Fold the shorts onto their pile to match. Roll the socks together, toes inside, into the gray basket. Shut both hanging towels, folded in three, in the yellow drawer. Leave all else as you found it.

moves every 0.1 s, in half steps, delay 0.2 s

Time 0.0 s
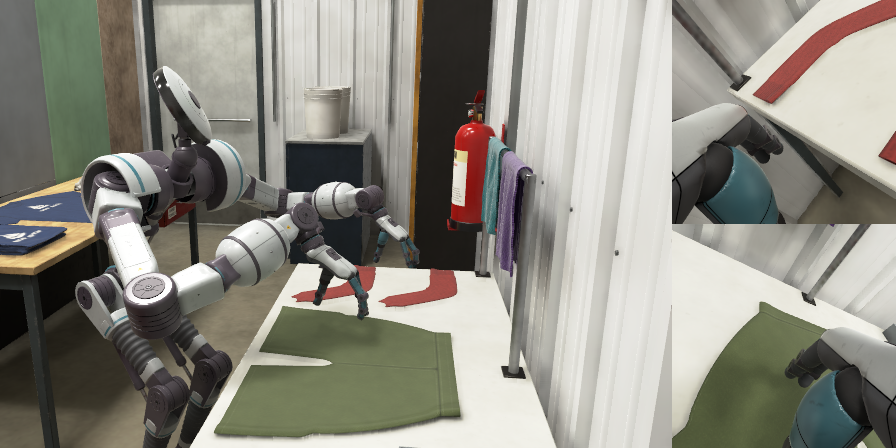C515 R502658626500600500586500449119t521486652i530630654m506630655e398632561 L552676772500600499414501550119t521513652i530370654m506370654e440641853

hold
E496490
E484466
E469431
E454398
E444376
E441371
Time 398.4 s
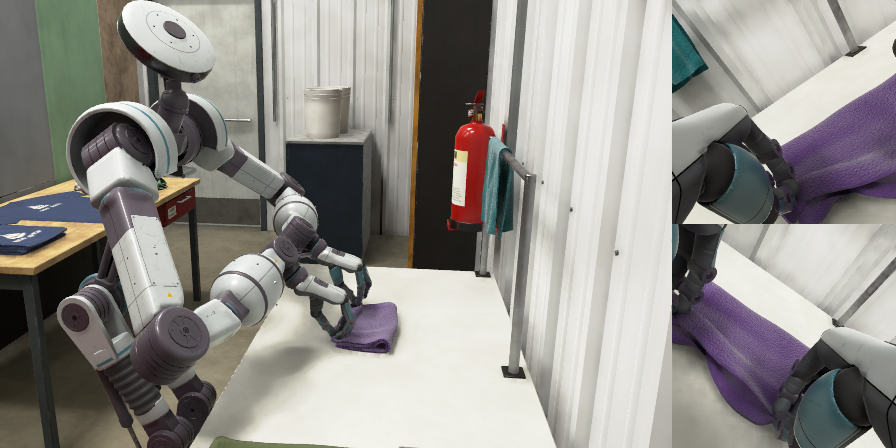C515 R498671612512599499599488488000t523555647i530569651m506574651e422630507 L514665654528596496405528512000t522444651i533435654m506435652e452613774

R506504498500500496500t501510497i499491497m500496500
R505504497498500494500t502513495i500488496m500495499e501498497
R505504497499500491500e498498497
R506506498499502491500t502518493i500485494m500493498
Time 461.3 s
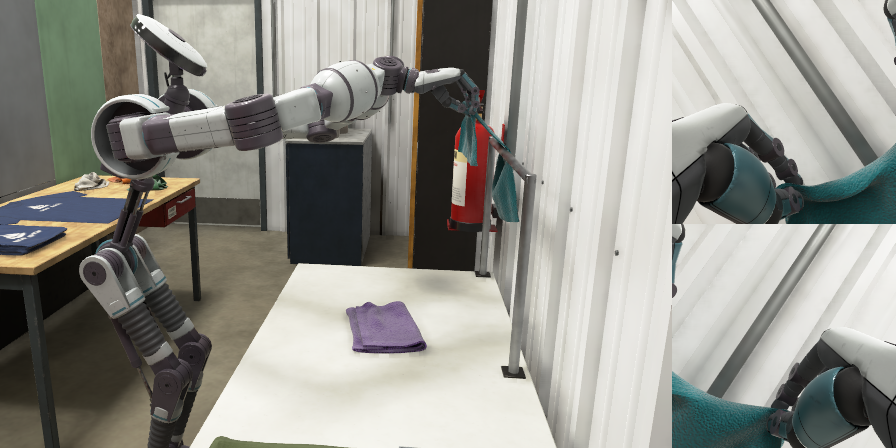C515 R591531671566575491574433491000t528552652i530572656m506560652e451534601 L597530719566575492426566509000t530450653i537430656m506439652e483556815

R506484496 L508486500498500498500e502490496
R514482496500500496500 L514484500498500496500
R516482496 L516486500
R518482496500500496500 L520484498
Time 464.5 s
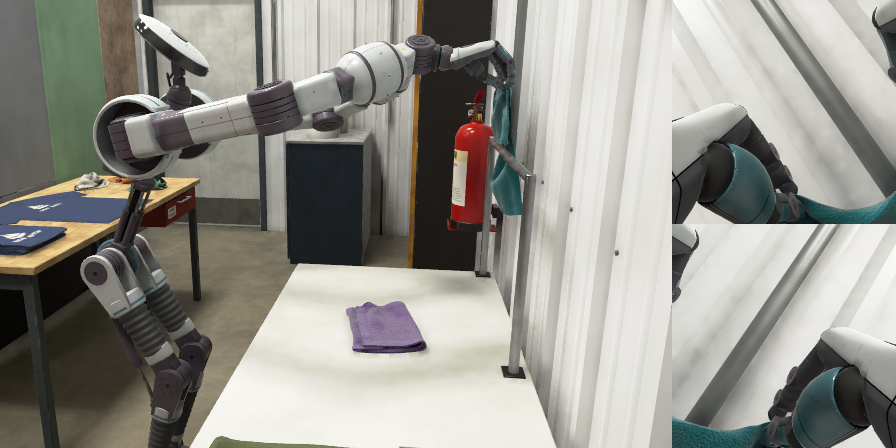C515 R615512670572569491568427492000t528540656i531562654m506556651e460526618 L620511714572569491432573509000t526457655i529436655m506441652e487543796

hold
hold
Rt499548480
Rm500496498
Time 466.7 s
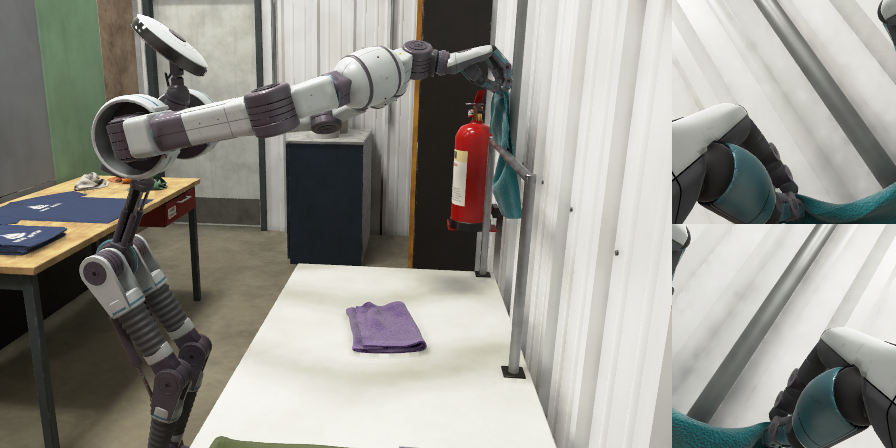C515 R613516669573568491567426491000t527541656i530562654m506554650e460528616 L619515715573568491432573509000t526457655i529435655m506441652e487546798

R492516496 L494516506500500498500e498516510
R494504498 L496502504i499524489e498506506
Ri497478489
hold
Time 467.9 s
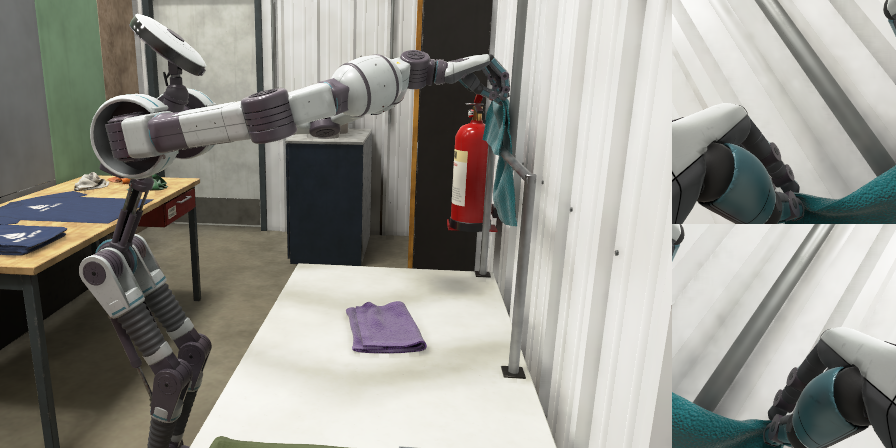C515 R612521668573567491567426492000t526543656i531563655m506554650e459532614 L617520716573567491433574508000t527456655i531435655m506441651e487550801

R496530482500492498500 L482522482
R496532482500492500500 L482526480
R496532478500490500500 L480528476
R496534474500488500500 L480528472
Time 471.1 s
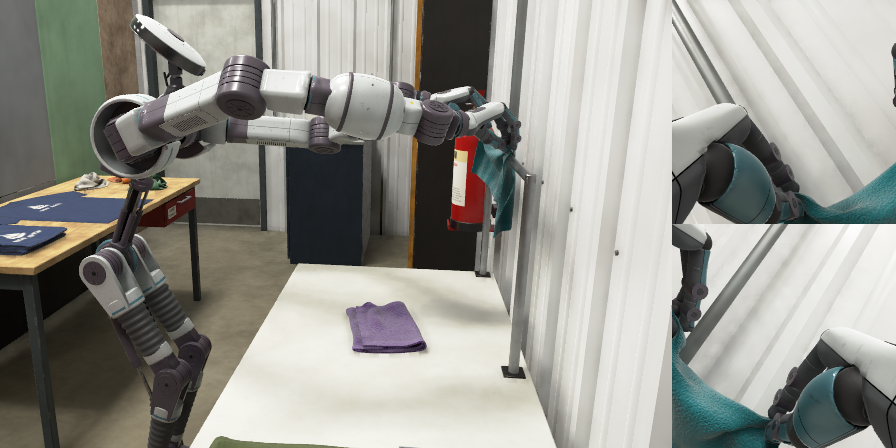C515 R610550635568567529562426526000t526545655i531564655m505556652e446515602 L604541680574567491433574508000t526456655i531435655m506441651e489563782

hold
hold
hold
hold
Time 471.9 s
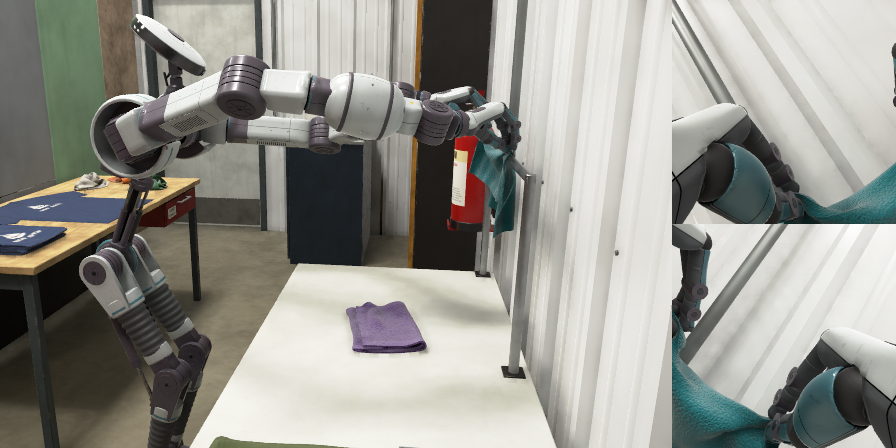C515 R610550636568567529562426526000t526545655i531564655m505556652e446515602 L604541680574567491433574508000t526456655i531435655m506441651e489563782

hold
hold
hold
hold
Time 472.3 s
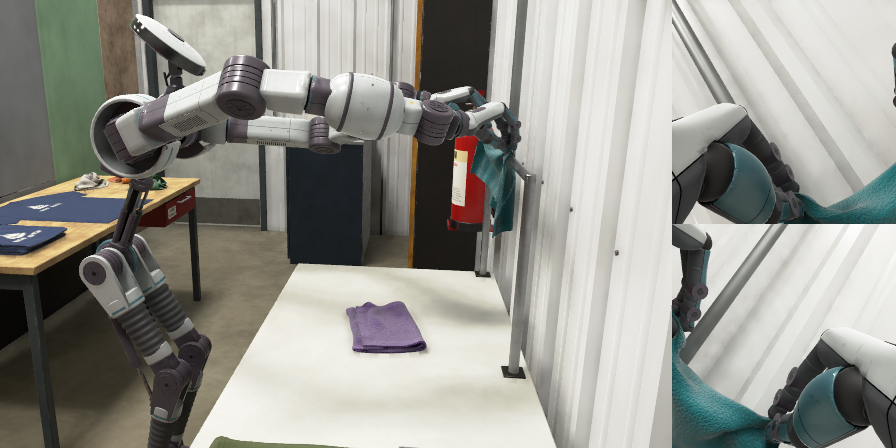C515 R610550636568567529562426526000t526545655i531564655m505556652e446515602 L604541680574567491433574508000t526456655i531435655m506441651e489563782

hold
hold
hold
hold
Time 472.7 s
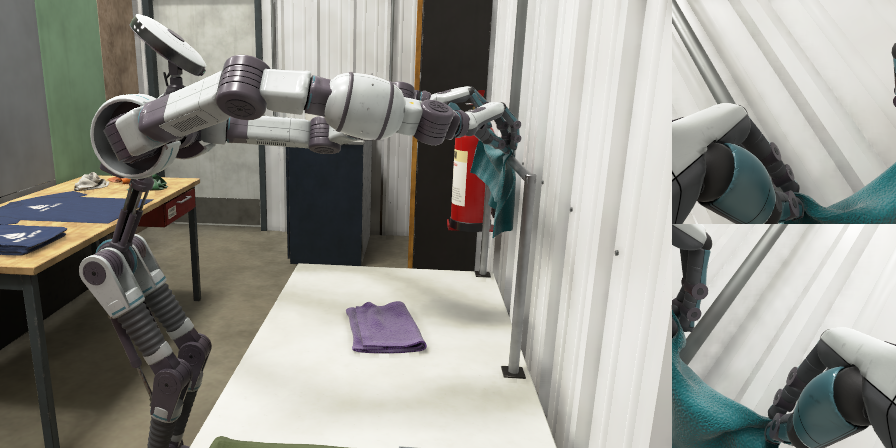C515 R610550636568567529562426526000t526545655i531564655m505556652e446515602 L604541680574567491433574508000t526456655i531435655m506441651e489563782

hold
hold
hold
hold
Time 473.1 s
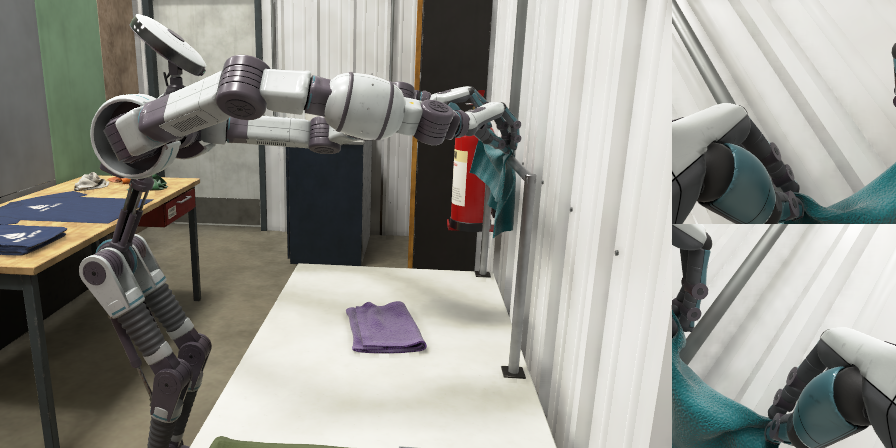C515 R610550636568567529562426526000t526545655i531564655m505556652e446515602 L604541680574567491433574508000t526456655i531435655m506441651e489563782

hold
hold
hold
hold
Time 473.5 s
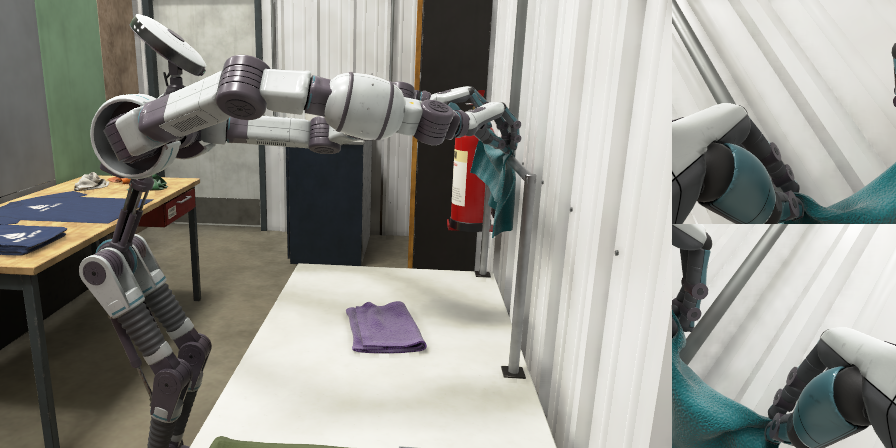C515 R610550636568567529562426526000t526545655i531564655m505556652e446515602 L604541680574567491433574508000t526456655i531435655m506441651e489563782

hold
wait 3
R496498482 L498500490
R494498474e494508486 L496500484
R494498466e492512482 L496500478
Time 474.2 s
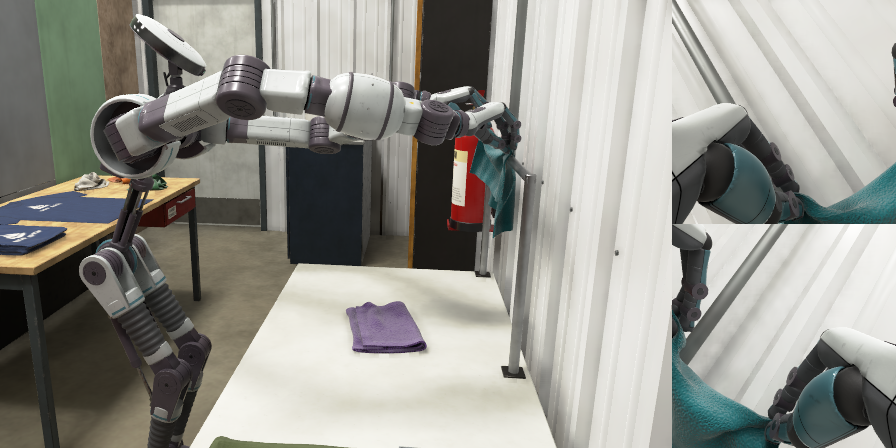C515 R610550636568567529562426526000t526545655i531564655m505556652e446515602 L604541680574567491433574508000t526456655i531435655m506441651e489563782

R493500460 L496500474
R493498456 L494500472
R493496454 L492500472
R491494454e490508482 L492498474
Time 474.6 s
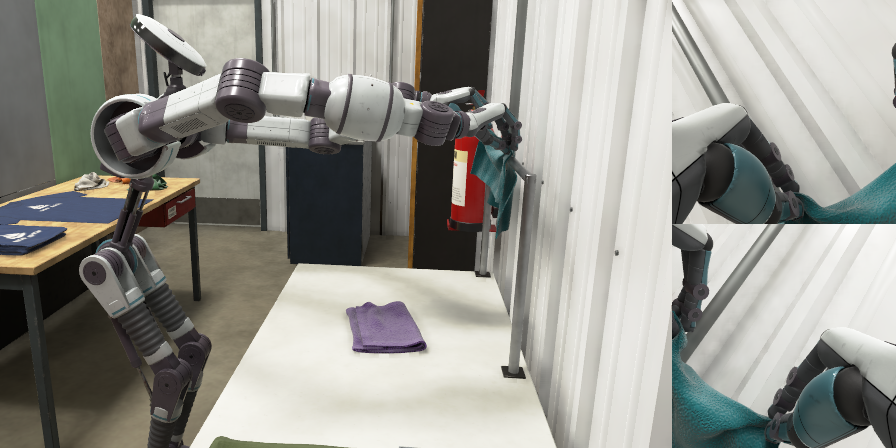C515 R609550633568567530562426526000t526546655i532565655m505557652e446517601 L604542677573567491433574508000t526456655i531435655m506441651e489563779

R491494454i496473488m502493496 L494500478e502494488
L496500482
R493488462
Rt498535483
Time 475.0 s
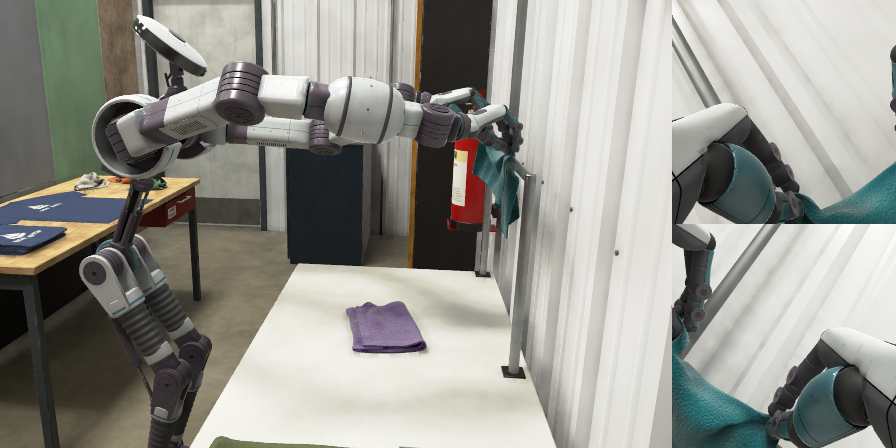C515 R609551631568567530562426527000t527550654i532569657m506558653e446519599 L603543674573567491433574508000t526456655i531435655m506441651e489563776

Rt497533484m500490494
Rt499528486
Rm500499500
hold
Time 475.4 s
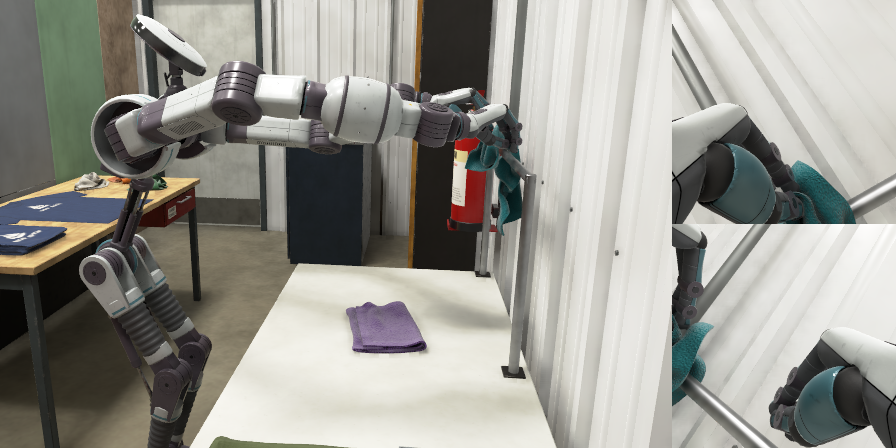C515 R608549624569567529562426526000t526559652i532570657m507552649e444518598 L603542672574567491433574509000t526456655i531435655m506441651e489562775

Rt496493502i498494498m499513506
Rm499513505
hold
Rt497498500
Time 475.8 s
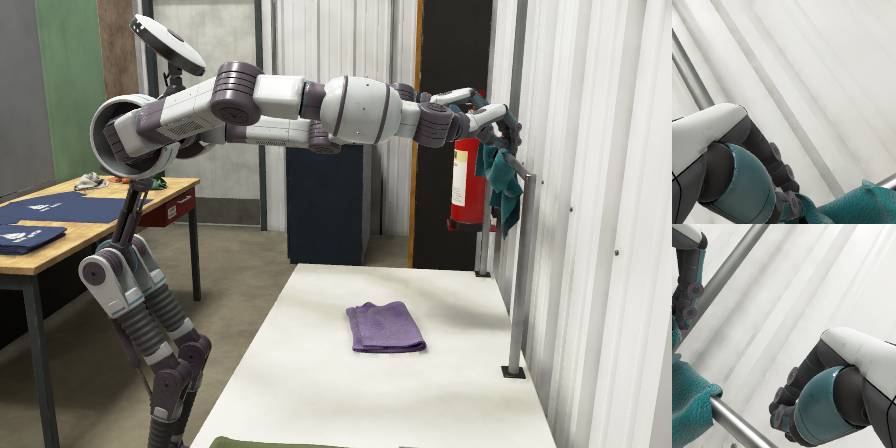C515 R608550625568567529562426526000t526557652i531570657m507554651e444518598 L603542672574567491433574508000t526456655i531435655m506441651e489562775

Rt499504499i500494498m500499500
Rt500505498i500494498
Rt500503499i500496499m500499500
Rt500501499i500498499m500501500
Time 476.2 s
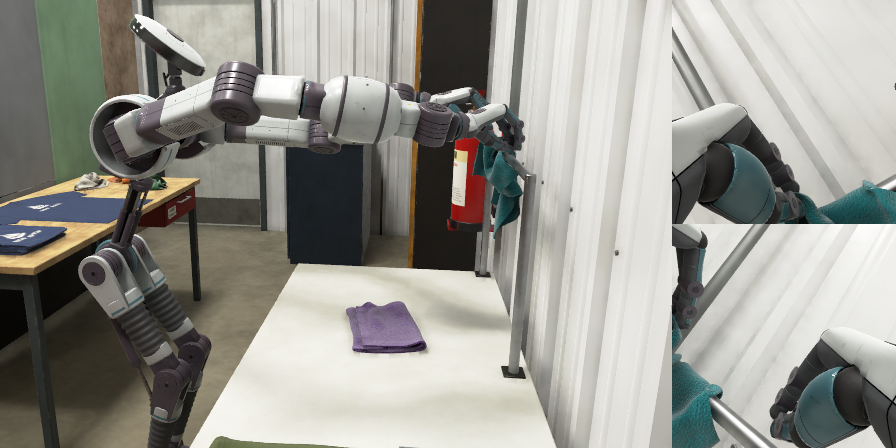C515 R608550625569567529562426526000t522551654i530566656m506564654e444518598 L602542671574567491434574509000t526456655i531435655m506441651e489562775

hold
hold
Rt500503499i499496499m500499500
Rt500504499
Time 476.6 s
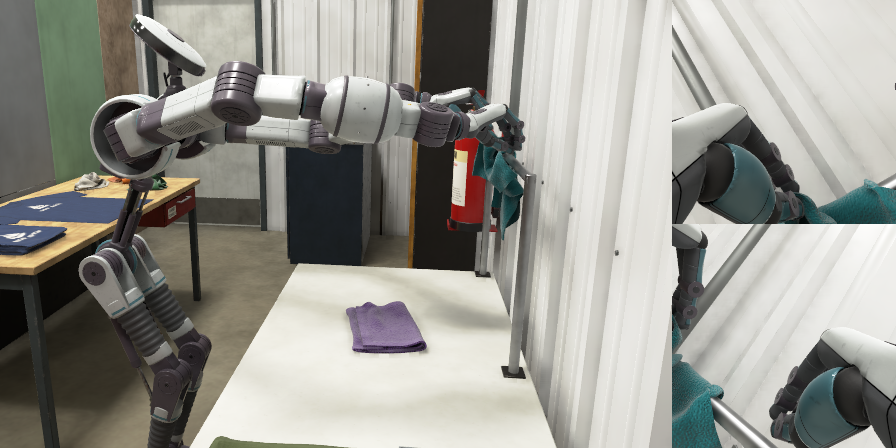C515 R608550626568567529562426526000t522551653i530566655m506564654e444518598 L603542672574567491433574508000t526456655i531435655m506441651e489562775

hold
Rt500503500i500497499
Rm500501500
Rt500502500i500498499
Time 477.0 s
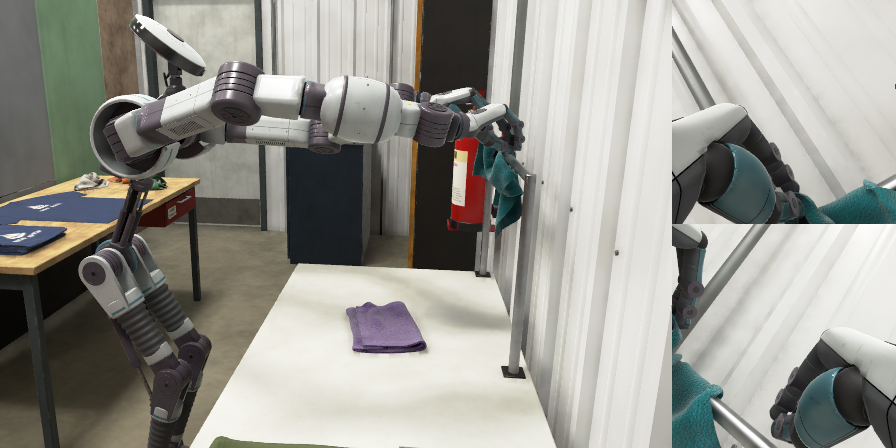C515 R608550625568567529562426526000t521551653i530566656m506563655e444518598 L603542672574567491433574508000t526456655i531435655m506441651e489562775

Rt500501499
hold
Rt500502499i500497499
Rt500503499i500497499m500499500
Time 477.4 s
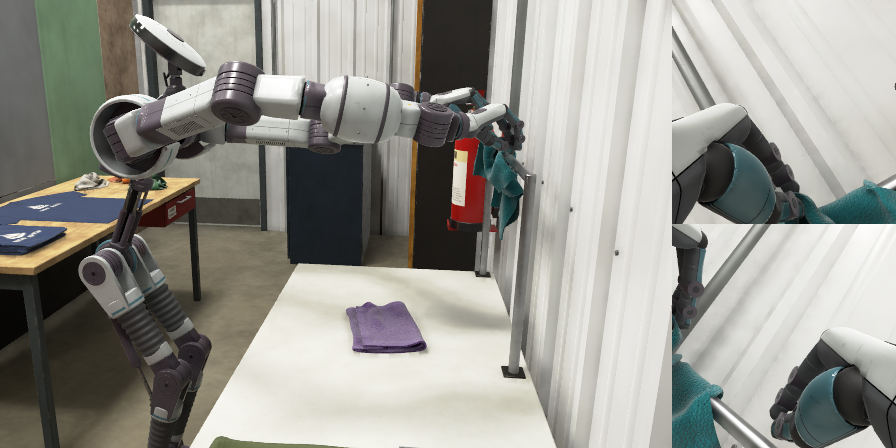C515 R608550625568567529562426526000t521551654i530566655m506564655e444518598 L603542672574567491433574508000t526456655i531435655m506441651e489562775

hold
hold
hold
hold
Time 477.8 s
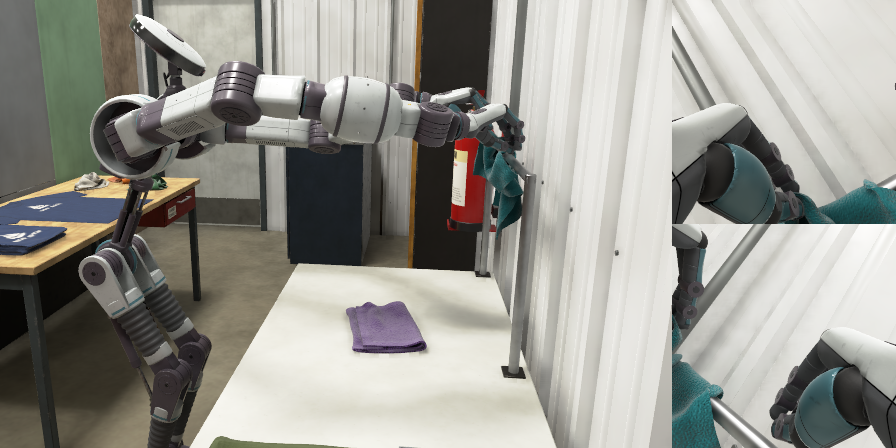C515 R608550625568567529562426526000t521551653i530566655m506564655e444518598 L603542672574567491433574508000t526456655i531435655m506441651e489562775

hold
hold
hold
hold
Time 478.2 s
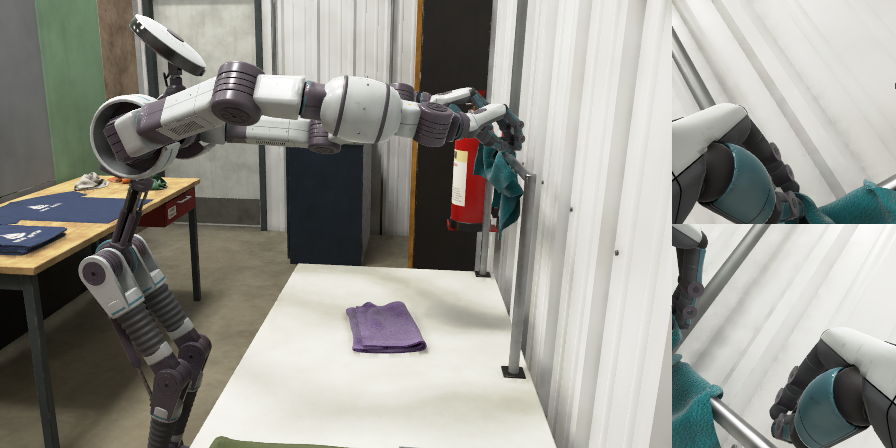C515 R608550625568567529562426526000t521551653i530566655m506564655e444518598 L603542672574567491433574508000t526456655i531435655m506441651e489562775

hold
hold
hold
hold
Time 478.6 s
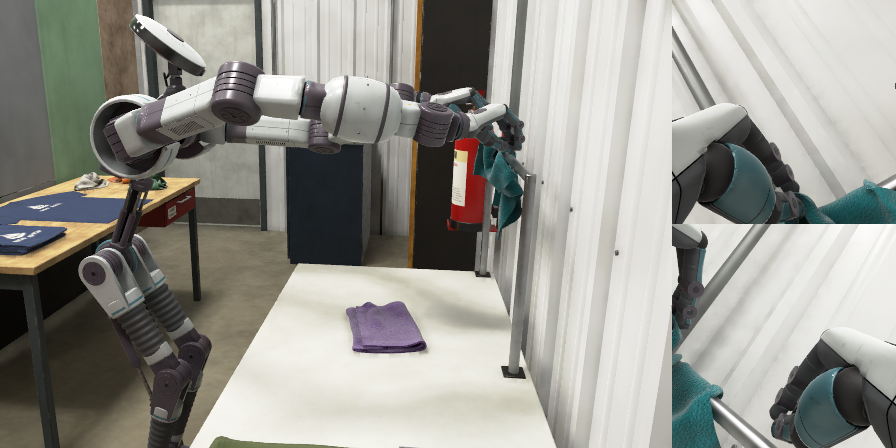C515 R608550625568567529562426526000t521551653i530566655m506564655e444518598 L603542672574567491433574508000t526456655i531435655m506441651e489562775

hold
hold
hold
hold
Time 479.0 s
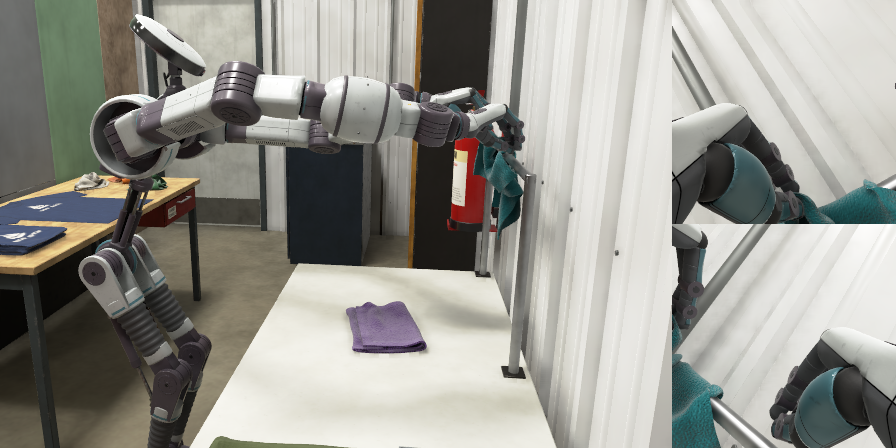C515 R608550625568567529562426526000t521551653i530566655m506564655e444518598 L603542672574567491433574508000t526456655i531435655m506441651e489562775

hold
hold
R486504502500500498500t500501500i500499499m500502500 L500498506
R472506504t500490501i500510501m500512501 L500498514
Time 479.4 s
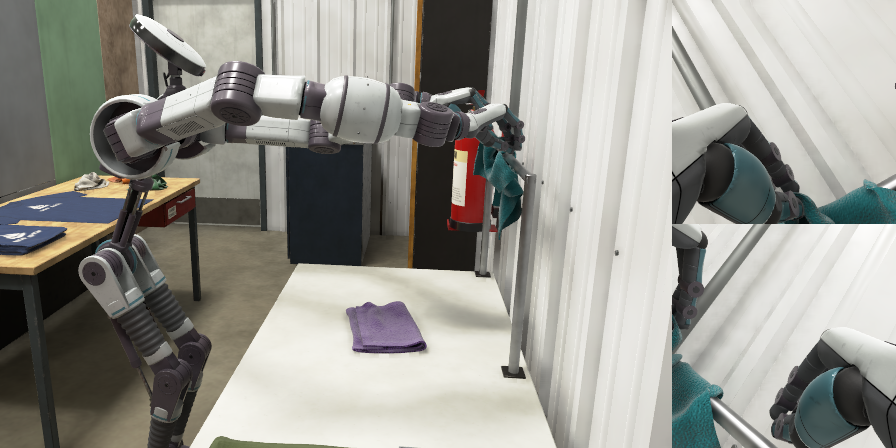C515 R608550625568567529562426526000t521551653i530566655m506564655e444518598 L603542672574567491433574508000t526456655i531435655m506441651e489562775

R462508503502502498500t500476501i500521500m500522501 L502498518
R460506505502502496500t501474500i500524500m500526500 L500496518
R460510507t500482499i500517499 L502496520
R462514510502500496500 L504498520
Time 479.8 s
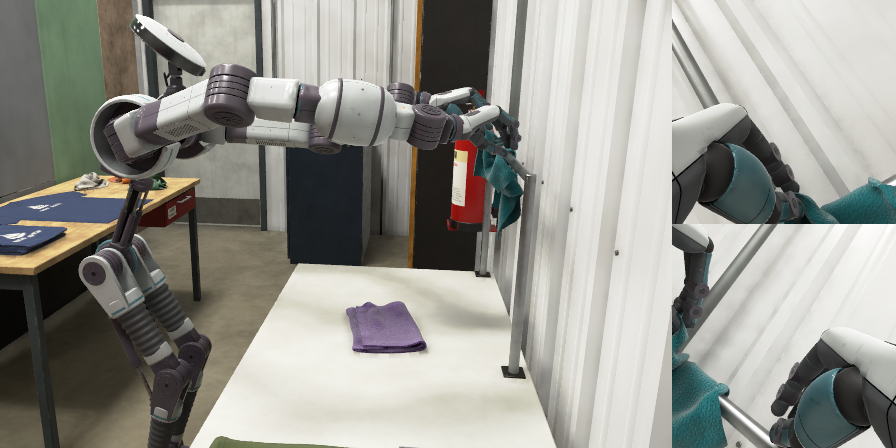C515 R604551626569566528561425525014t521541654i530576656m506576655e440520592 L603542674574567491433574508000t526456655i531435655m506441651e489562777

R464516512502500496500 L504498520
R462520510502502496500i500501500 L504498522
R464518510t500499500 L504498524
R466522512502502496500 L504496526
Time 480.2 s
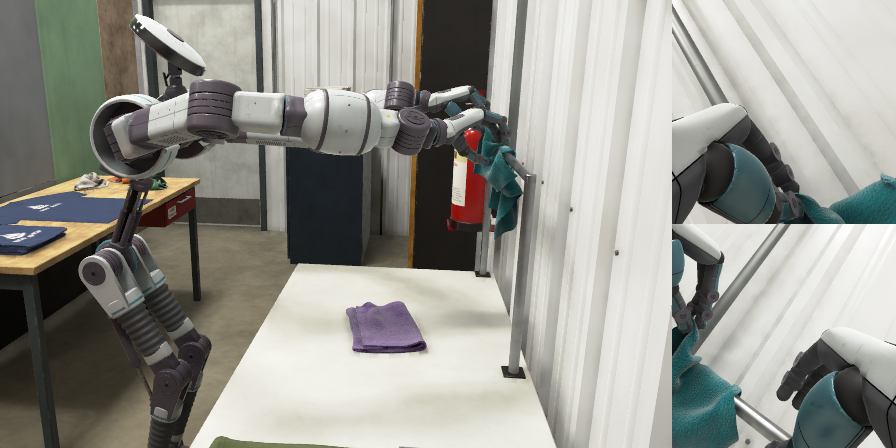C515 R596553628571564528560423524049t521524653i530592655m506593655e432528582 L603541678574567491433574508000t526456655i531435655m506441651e489563780

R472526514 L502496528e498496526
R478532514502502496500 L504496530e498494528
R482534516502502494500 L506494532
R484546518502504494500 L504496532
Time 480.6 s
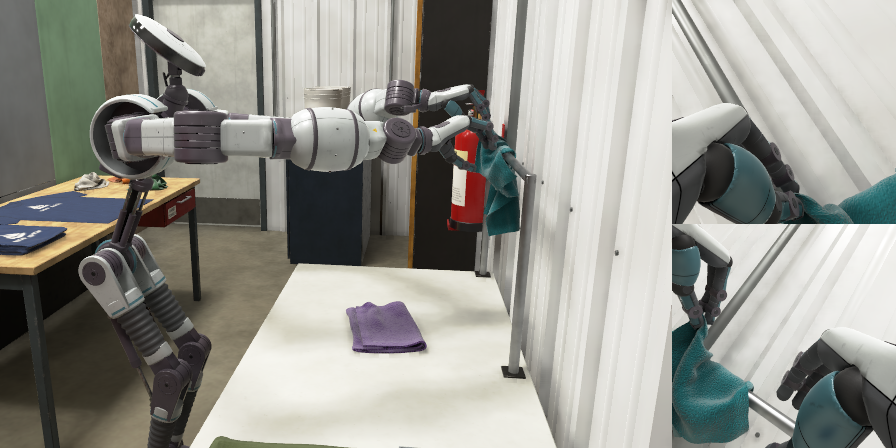C515 R589558630573562527558422522050t521523653i530593655m506593655e426542575 L604540683574567491434574508000t526456655i531435655m506441651e489563784

R486550518502504494500 L504496532
R486552522502504494500 L504494532
R488558526502506494500e492616516 L504494532
R488562528502506494500e494616524 L506494534
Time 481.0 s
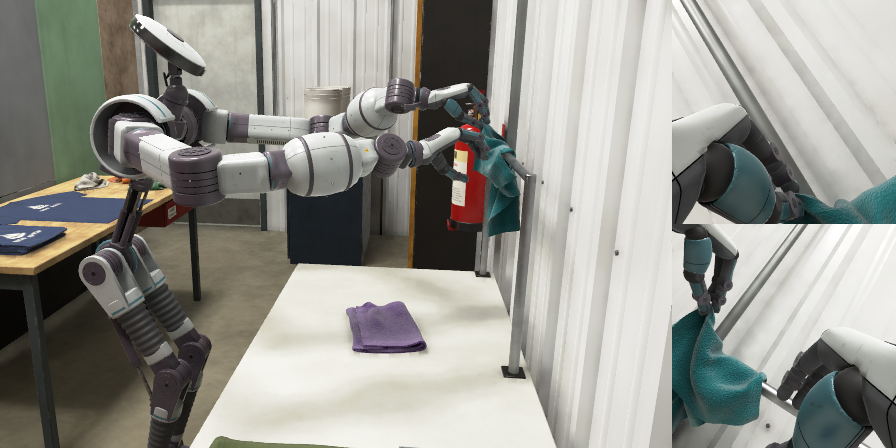C515 R586565633576560526556420520050t521523653i530593655m506593655e424564573 L605539690574567491434574508000t526456655i531435655m506441651e488563790

R492564530502504494500e494614532 L506496536
R494564530502504494500e494610538 L506494534
R496566532502506494500 L506496532
R498562530 L508498532
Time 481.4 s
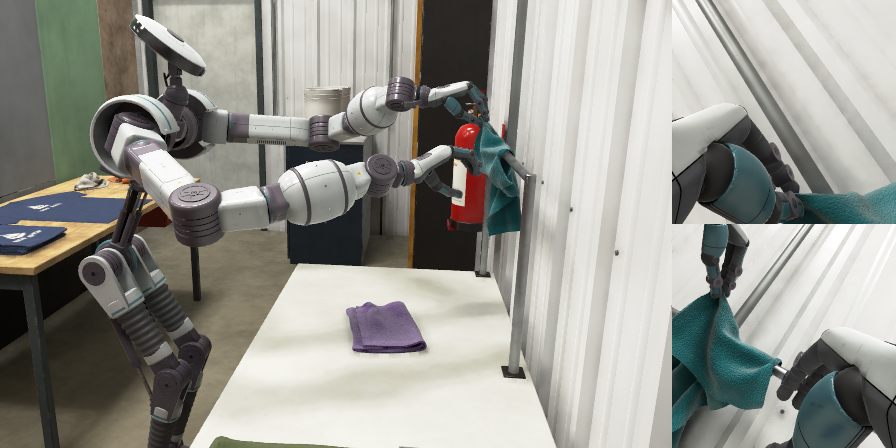C515 R583577638579556524554417517050t521523653i530593655m506593655e422586577 L606538696574567491434574508000t526456655i531435655m506441651e488563795

R502554528502504496500 L508496530e496494522
R504546526500504496500 L508494530e496492522
R504548528500504496500 L506492528e496494520
R504544526500504496500 L506496526e496500518
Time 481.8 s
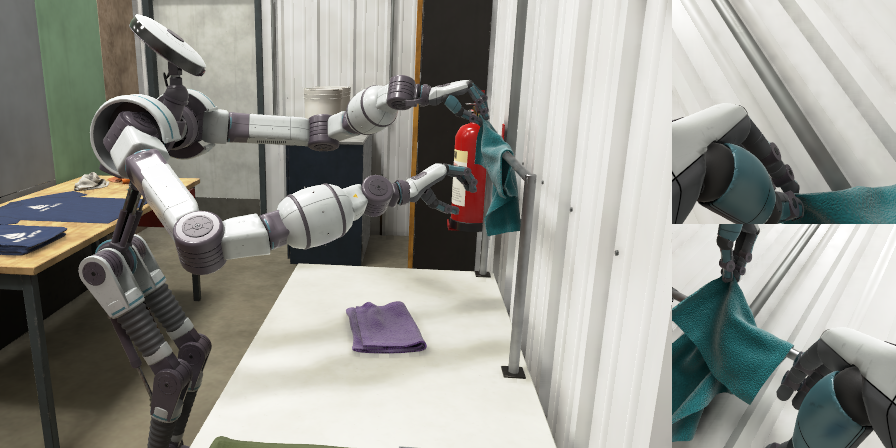C515 R583588644581554522552416514050t521523653i530593655m506593655e421604585 L607538703574567491433574508000t526456655i531435655m506441651e487562799

R506540526 L506496524e496498516
R508536524500502498500 L506498524e496498516
R508530524500502498500 L506496522
R506532524500502498500 L506498520
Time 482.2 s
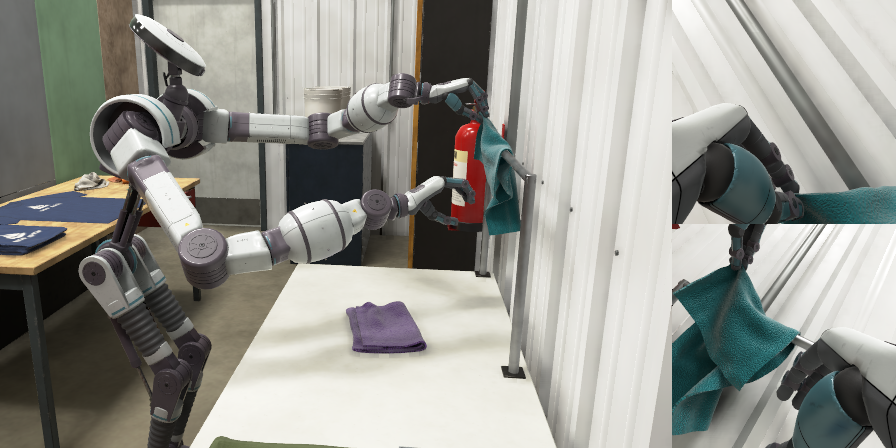C515 R584598649583552521551415513050t521523653i530593655m506593655e421616593 L608536708574567491433574508000t526456655i531435655m506441651e486562803

R508526522 L506496518
R508526520502502498500 L506496518
R508526518 L504496518
R508526518500502498500 L504498516
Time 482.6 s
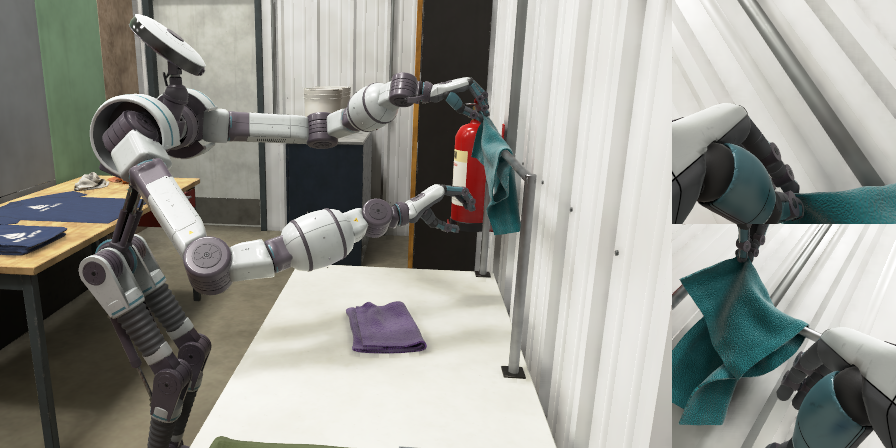C515 R585604654584551520550414512050t521523653i530593655m506593655e422623600 L610536712574567491433574509000t526456655i531435655m506441651e485561806

R506514512 L502496512
hold
L500500500
hold
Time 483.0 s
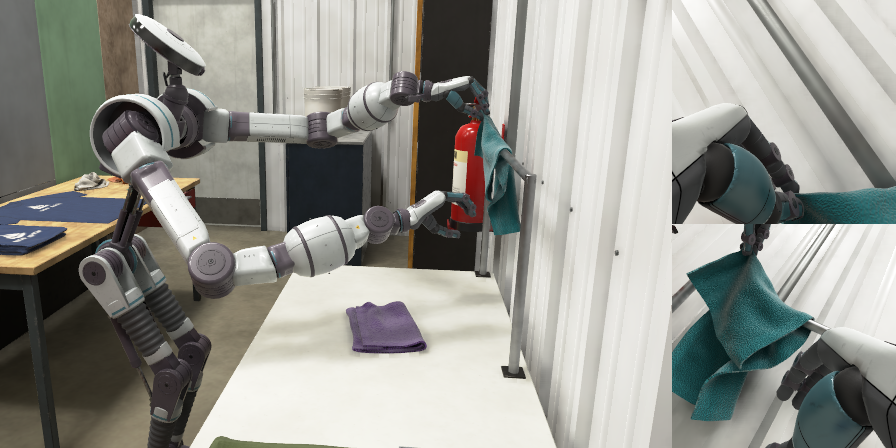C515 R587608657584550519549413511050t521523653i530593655m506593655e423628607 L610535715574567491433574508000t526456655i531435655m506441651e485561807

hold
hold
hold
R500498500 L500500504
